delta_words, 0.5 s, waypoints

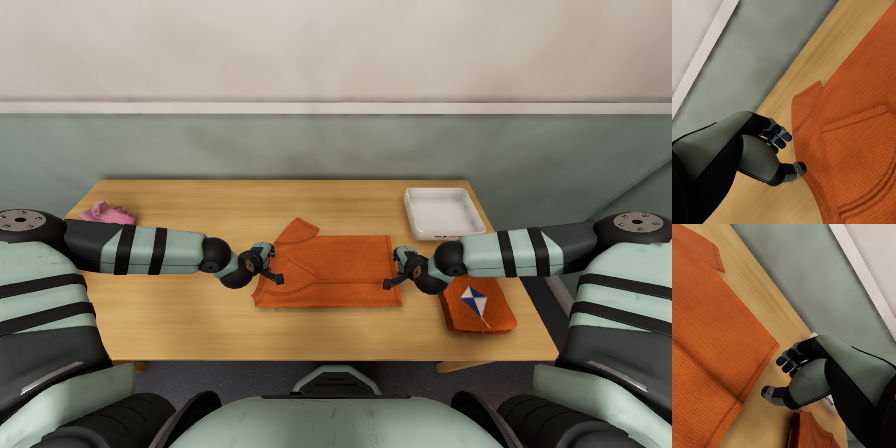R 188 616 317, -1 100 10, -1 -10 100, 32, tips 13 17 105, 18 62 105, 3 62 105, -11 62 102. L -203 615 330, 0 100 10, -1 10 -99, 32, tips 13 -17 104, 18 -62 105, 3 -62 105, -11 -62 102. Base. Head 0 52. Camera 734, 0 79 61, 100 0 0

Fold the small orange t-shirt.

R up 17 away 144 tipnear 5 close 1t500499500i500500500m500500500r500500500 L right 53 up 15 away 197 tipnear 5 open 1t500501500i500499500m500499500 B500500500
